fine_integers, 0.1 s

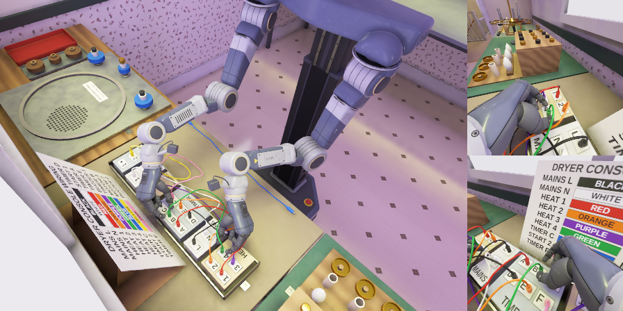R 676 11 82, -12 55 -83, 97 25 2, 11, tips 15 28 124, 15 65 125, 6 43 73, -10 40 66, -21 39 59. L 622 211 81, 59 -1 -81, -1 -100 1, 12, tips 15 -28 124, 15 -65 125, 7 -43 71, -10 -40 65, -22 -40 57. Base. Camera 883 437 920, -47 -41 -78, -71 70 7
67571,1121,8205,-16097,-20814,-5199,1116,1473,2791,12449,1499,6542,12535,637,4274,7269,-975,4011,6558,-2148,3927,5865,62185,21086,8055,29769,-90,9649,1153,1498,-2770,12424,1512,-6524,12535,661,-4321,7139,-991,-4003,6496,-2168,-3976,5738,0,0,0

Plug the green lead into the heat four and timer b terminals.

67625,-28,9818,-16101,-20819,-5206,1056,1473,2891,12449,1532,6476,12548,637,4374,7469,-977,4002,6604,-2117,3935,5927,61435,21140,9178,29762,-100,9654,1280,1498,-2870,12424,1432,-6882,12544,575,-4316,7317,-991,-4003,6596,-2146,-3989,5849,-1,1,0
